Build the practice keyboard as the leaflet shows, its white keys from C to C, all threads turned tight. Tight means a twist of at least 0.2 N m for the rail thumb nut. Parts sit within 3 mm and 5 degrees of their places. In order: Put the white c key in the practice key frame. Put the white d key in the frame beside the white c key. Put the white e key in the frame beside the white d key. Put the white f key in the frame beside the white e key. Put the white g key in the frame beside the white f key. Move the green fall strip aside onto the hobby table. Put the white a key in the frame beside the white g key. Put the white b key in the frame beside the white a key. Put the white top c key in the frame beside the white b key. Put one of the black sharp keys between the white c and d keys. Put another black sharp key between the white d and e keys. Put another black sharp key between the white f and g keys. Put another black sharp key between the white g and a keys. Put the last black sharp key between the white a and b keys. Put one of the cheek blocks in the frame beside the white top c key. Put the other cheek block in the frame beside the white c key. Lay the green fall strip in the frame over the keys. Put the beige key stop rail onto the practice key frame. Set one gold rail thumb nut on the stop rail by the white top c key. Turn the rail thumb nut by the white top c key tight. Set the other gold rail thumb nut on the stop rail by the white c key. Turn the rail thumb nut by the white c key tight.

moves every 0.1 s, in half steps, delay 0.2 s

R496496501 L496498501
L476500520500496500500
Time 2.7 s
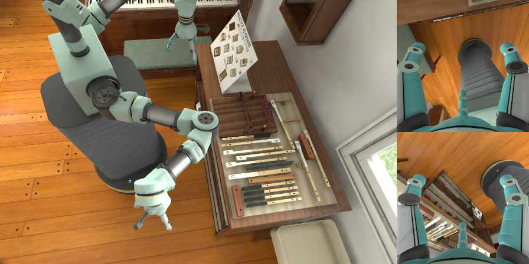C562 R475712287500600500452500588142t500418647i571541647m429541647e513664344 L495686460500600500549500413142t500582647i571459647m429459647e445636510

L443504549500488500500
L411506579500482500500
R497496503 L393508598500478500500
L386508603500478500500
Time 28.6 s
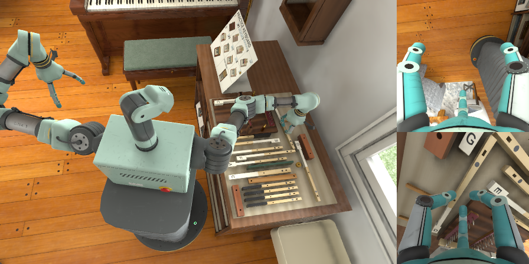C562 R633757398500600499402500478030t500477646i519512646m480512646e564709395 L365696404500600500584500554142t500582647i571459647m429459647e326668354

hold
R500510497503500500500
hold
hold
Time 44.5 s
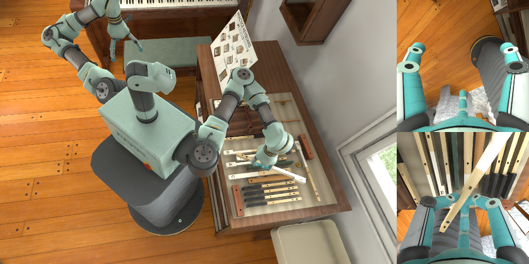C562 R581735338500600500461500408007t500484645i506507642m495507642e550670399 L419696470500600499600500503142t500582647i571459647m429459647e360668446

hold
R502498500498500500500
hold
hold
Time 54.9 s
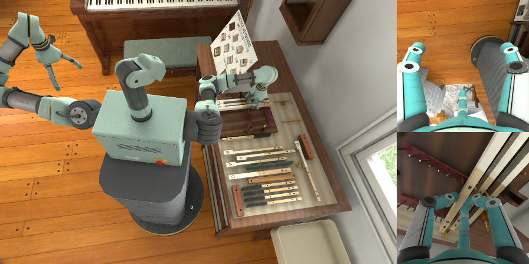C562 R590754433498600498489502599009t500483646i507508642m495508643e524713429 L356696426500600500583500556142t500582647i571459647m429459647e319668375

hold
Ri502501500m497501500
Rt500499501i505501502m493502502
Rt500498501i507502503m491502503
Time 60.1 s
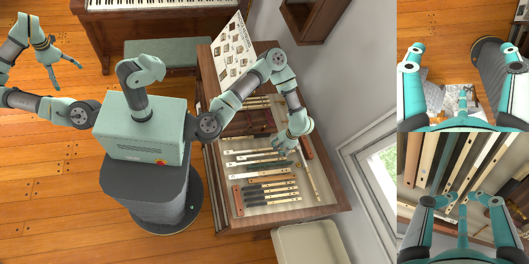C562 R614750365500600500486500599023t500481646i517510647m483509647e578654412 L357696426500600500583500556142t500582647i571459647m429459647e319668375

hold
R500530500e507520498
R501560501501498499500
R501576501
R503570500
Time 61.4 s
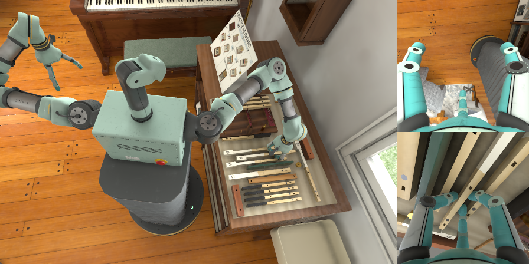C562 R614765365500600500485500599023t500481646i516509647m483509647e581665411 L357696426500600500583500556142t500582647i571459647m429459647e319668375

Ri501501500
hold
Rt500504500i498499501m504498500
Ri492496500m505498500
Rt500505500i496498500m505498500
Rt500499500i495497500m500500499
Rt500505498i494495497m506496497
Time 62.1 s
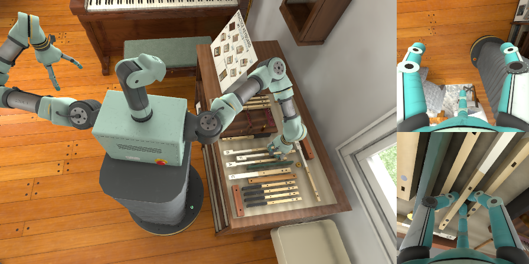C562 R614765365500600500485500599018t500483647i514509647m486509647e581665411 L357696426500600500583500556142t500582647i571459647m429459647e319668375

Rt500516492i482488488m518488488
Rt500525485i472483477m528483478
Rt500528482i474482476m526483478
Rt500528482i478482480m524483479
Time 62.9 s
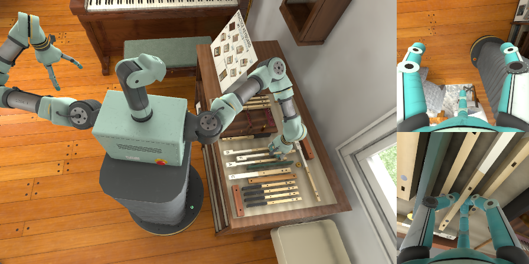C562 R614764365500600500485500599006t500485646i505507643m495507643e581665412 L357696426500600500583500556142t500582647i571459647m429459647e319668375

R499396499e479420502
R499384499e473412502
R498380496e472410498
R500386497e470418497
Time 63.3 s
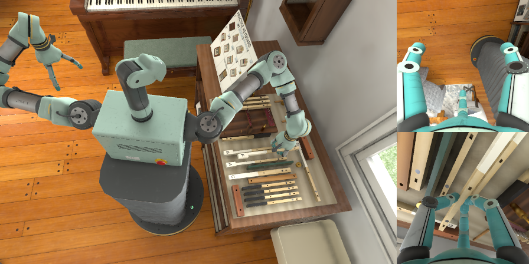C562 R614753366500600500485500599006t500485646i505507643m495507643e580658412 L357696426500600500583500556142t500582647i571459647m429459647e319668375

R500416497
R500450497
hold
hold
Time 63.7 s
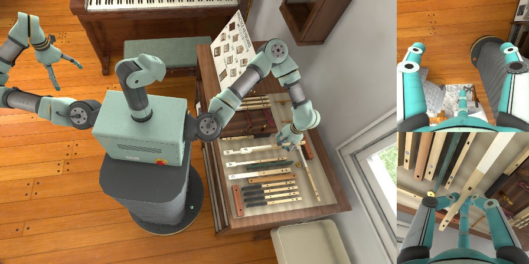C562 R614736365501600500485500599006t500485646i505507643m495507643e575643412 L357696426500600500583500556142t500582647i571459647m429459647e319668375

hold
hold
R485498537
R471498576
R456498612499500501500
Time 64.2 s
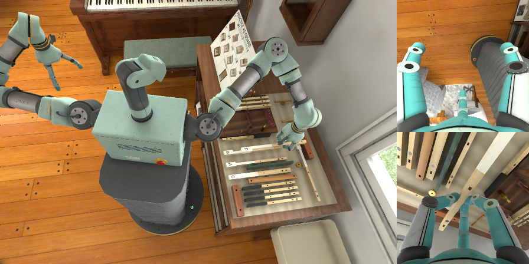C562 R614735365500600500485500599006t500485646i505507643m495507643e575643412 L357696426500600500583500556142t500582647i571459647m429459647e319668375

R451496624
R447498628
R448498627e391516560
R448498627e389514553
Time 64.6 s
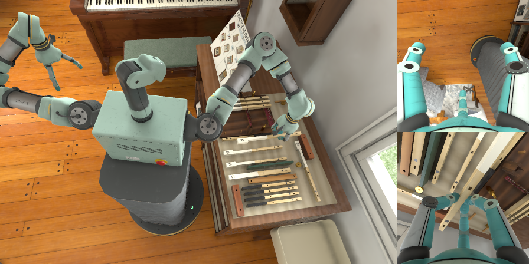C562 R609735379500600500486500599006t500485646i505507643m495507643e563644421 L357696426500600500583500556142t500582647i571459647m429459647e319668375

R451498627e394516544
R450498628e397520538
R450498628e398524534
R450498628499500501500e403526528
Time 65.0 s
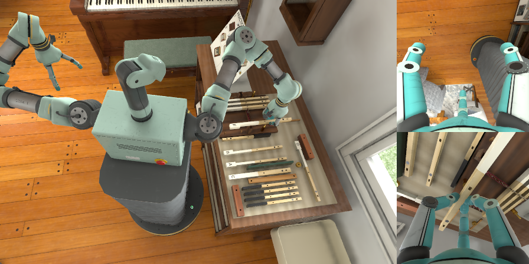C562 R601735402500600499486501599006t500485646i505507643m495507643e542648431 L357696426500600500583500556142t500582647i571459647m429459647e319668375

R451502624e413530523
R459522604e434538518
R471544576
R482566543
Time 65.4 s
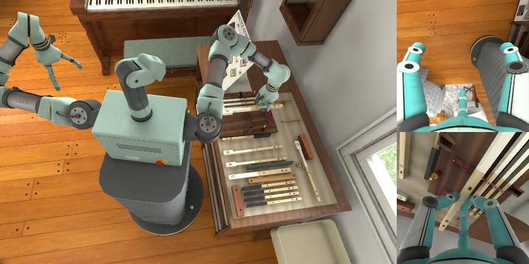C562 R594735419500600498486502599006t500485646i505507643m495507643e531651435 L356696426500600500583500556142t500582647i571459647m429459647e319668375

R492572520
R497556506
hold
hold
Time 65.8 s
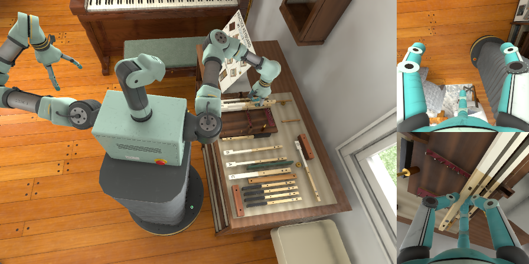C562 R590744430499600498486502599006t500485646i505507643m495507643e526659437 L356696426500600500583500556142t500582647i571459647m429459647e319668375

R501502499
hold
hold
hold
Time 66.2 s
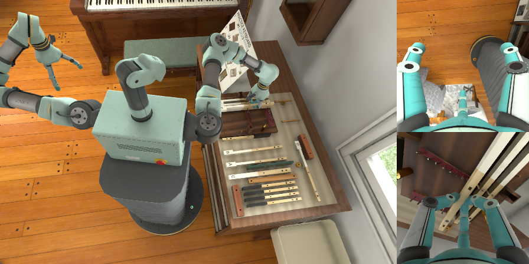C562 R590748430499600498486501599006t500485646i505507643m495507643e526662438 L356696426500600500583500556142t500582647i571459647m429459647e319668375

R503500497
R503504497499500499500
R503506497
R501508499
R501510499
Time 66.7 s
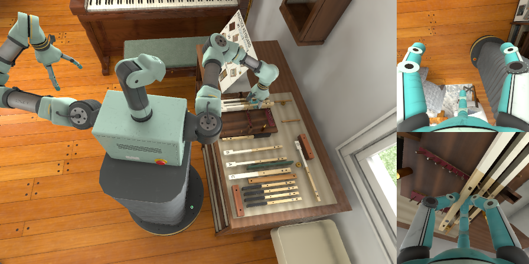C562 R590748430500600498486502599006t500485646i505507643m495507643e526662438 L356696426500600500583500556142t500582647i571459647m429459647e319668375

R501514499
R501520499499498499500
R501522496500498497500
R500518497
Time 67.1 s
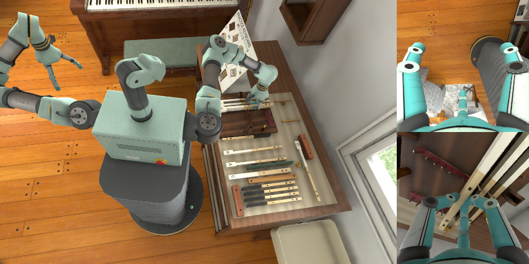C562 R590750430500600498486502599006t500485646i505507643m495507643e526664438 L356696426500600500583500556142t500582647i571459647m429459647e319668375

hold
hold
R501500499500502500500
hold
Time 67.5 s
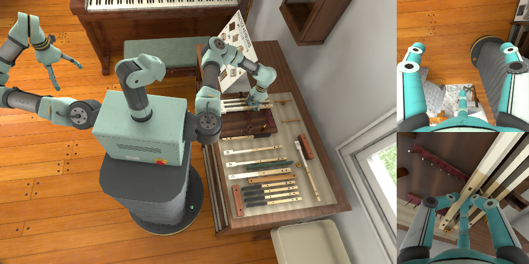C562 R590753430501600497485503599006t500485646i505507643m495507643e525667438 L356696426500600500583500556142t500582647i571459647m429459647e319668375

hold
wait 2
Rt500514493i487490490m513491491
Rt500501500i499500500m501500500
Rt500499500i501501500m499501500
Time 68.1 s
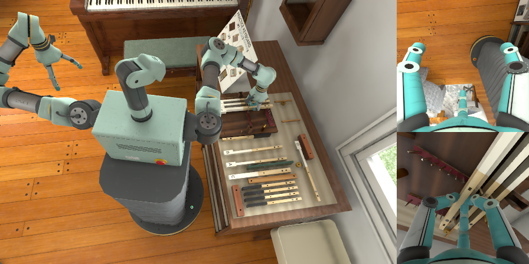C562 R590753430501600497486503599006t500485646i505507643m495507643e525667438 L356696426500600500583500556142t500582647i571459647m429459647e319668375

Rt500498500i502501500m498501500
R501498499t500497499i502501499m497501499
Ri502501499
Ri505502500m496502500
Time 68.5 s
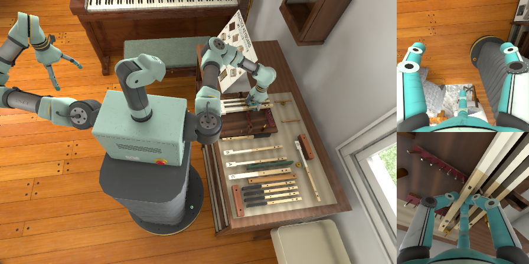C562 R590753430501600497486503599011t500482647i507508644m493508644e525667438 L356696426500600500583500556142t500582647i571459647m429459647e319668375

Ri507502502m494502502
Ri507501503m493501503
Rt500500501i506501502m494501503
hold
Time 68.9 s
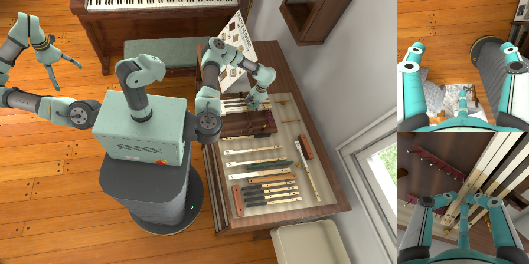C562 R590753430501600497486503599018t500480646i512510644m489510643e525667438 L356696426500600500583500556142t500582647i571459647m429459647e319668375

Ri504501501
Rm498500501
hold
Ri503500502m497500501
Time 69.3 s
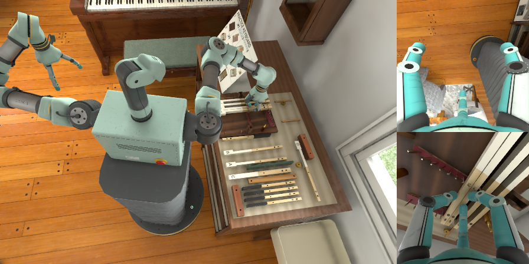C562 R590753430501600497486503599024t500480647i517510646m484510646e525667438 L356696426500600500583500556142t500582647i571459647m429459647e319668375

R504476496
R505434491
R520410469501510501500t500498500i503501500m498501500e517428491
R541416437501528501500i501501499m499501500e545434487
R563444403501544501500i500501499e574460484
R579472382501554501500e597484481
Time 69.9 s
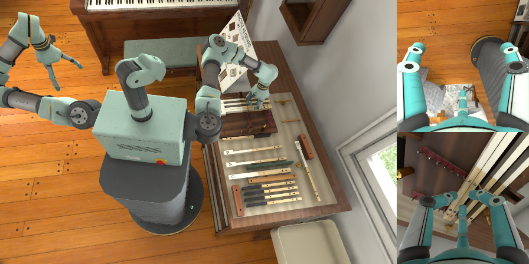C562 R591746429501600498486503599027t500479647i519511647m481510647e525662438 L357696427500600500583500556142t500582647i571459647m429459647e319668375

R586488375500558500500e611498474
R585496372500558500500
R585498372500558500500
R584498371500558500500
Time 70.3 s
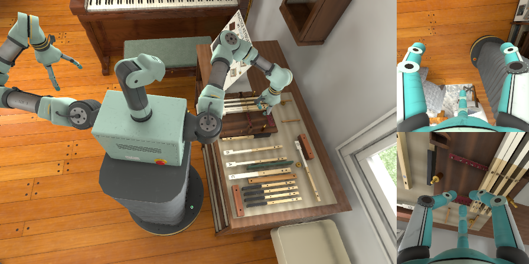C562 R601739413500600498512502599029t500478647i519511646m481511647e539656434 L356696426500600500583500556142t500582647i571459647m429459647e319668375

R585500369500558500500
R585504369500560500500
R585508369501560499500e616524433
R585512372501558499500
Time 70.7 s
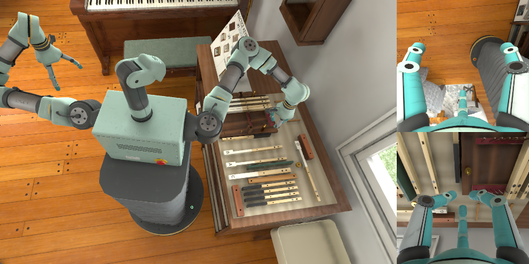C562 R614739394499600498542502591029t500478647i519511646m481511647e557658428 L357696426500600500583500556142t500582647i571459647m429459647e319668375

R585516372501558499500
R583520372501558499500
R583522372501558499500
R583524372501558499500
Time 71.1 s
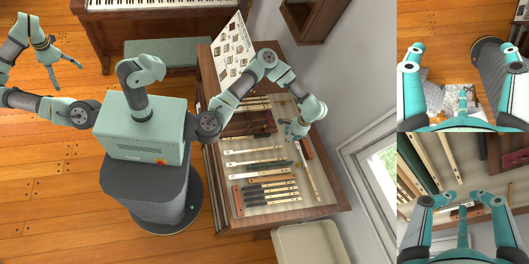C562 R627741374499600499568501573029t500478647i519511646m481511647e576662416 L357696426500600500583500556142t500582647i571459647m429459647e319668375

R583524372500556497500
R583524372500556497500
R580522378500554497500
R572520387501552499500
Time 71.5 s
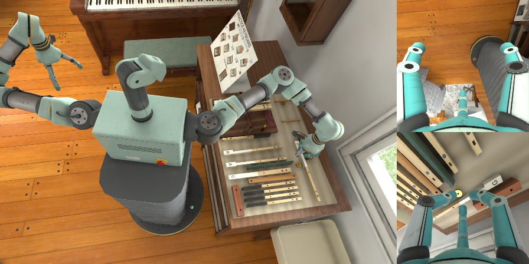C562 R640745354499600500587501549029t500478647i519511646m481511647e591670400 L357696426500600500583500556142t500582647i571459647m429459647e319668375

R560516406501542499500
R544510429500532497500
R528506455500520497500
hold
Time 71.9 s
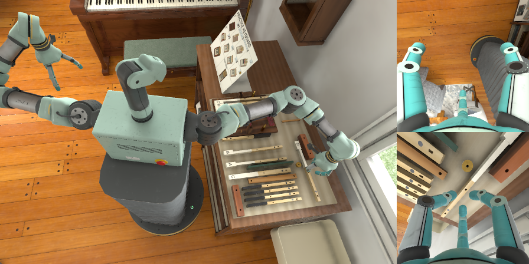C562 R652749336499600500597501522029t500478647i519511646m481511647e601676382 L357696426500600500583500556142t500582647i571459647m429459647e319668375

hold
hold
hold
hold
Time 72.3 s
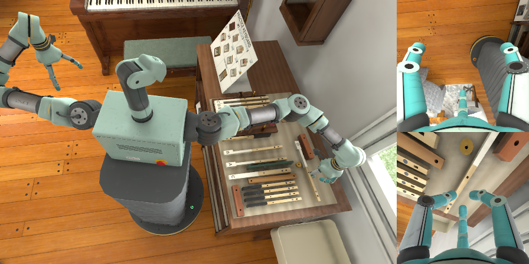C562 R655750331500600500599500514029t500478647i519511646m481511647e604678376 L357696426500600500583500556142t500582647i571459647m429459647e319668375

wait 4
R497498500
hold
hold
hold
R499530499
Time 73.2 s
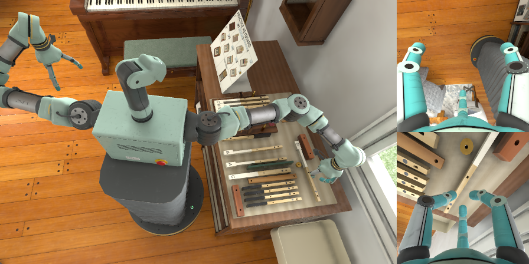C562 R655750331500600500599500514029t500478647i519511646m481511647e603678376 L357696426500600500583500556142t500582647i571459647m429459647e319668375

R497560500
R499574499500502500500e501530487
R499568499e501524487
R499552499e502520489
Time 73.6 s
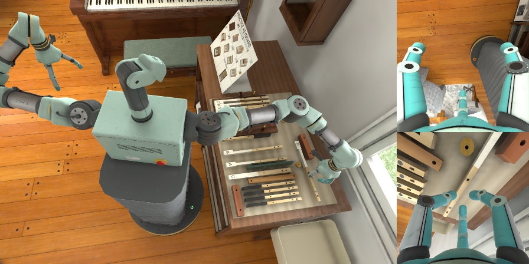C562 R655755331500600500599500514029t500478647i519511646m481511647e604680376 L357696426500600500583500556142t500582647i571459647m429459647e319668375

R499538499
R499522499
R499510499
hold
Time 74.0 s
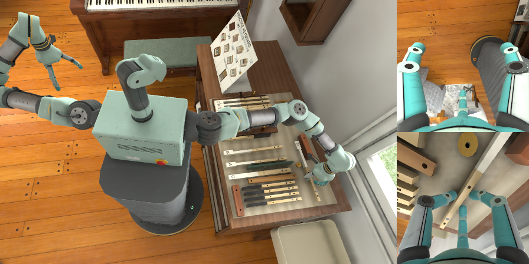C562 R655764331500600500599500513029t500478647i519511646m481511647e604683374 L357696426500600500583500556142t500582647i571459647m429459647e319667375

hold
hold
Rt500505500i497498500m504498500
Rt500512500i490494500m511494500
Ri490494500
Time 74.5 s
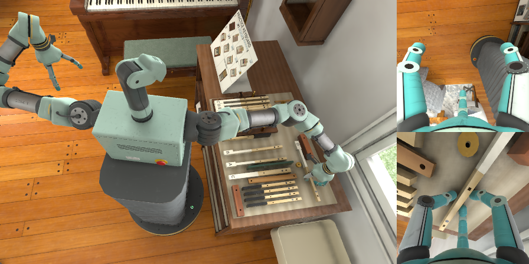C562 R655765331500600500599500513029t500478647i519511646m481511647e604684373 L357696426500600500583500556142t500582647i571459647m429459647e319667375

Rt500503498i496498498m504498497
Rt500512491i488492490m513491489
Rt500520486i479486482m521485481
R500496497t500523485i479485482m521484482
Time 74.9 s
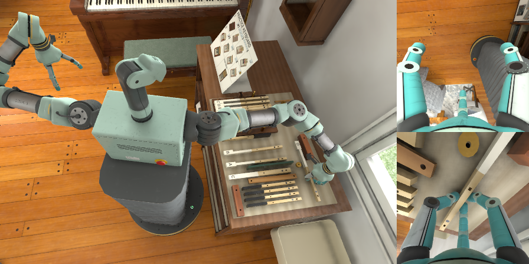C562 R655765331500600500599500513015t500484647i512509646m489509646e604684373 L357696426500600500583500556142t500582647i571459647m429459647e319667375

R497490497t500524484i483484485m517483485
R497478497i484483485m516482485
R497448497t500524484
R499418499i484482485m515481485
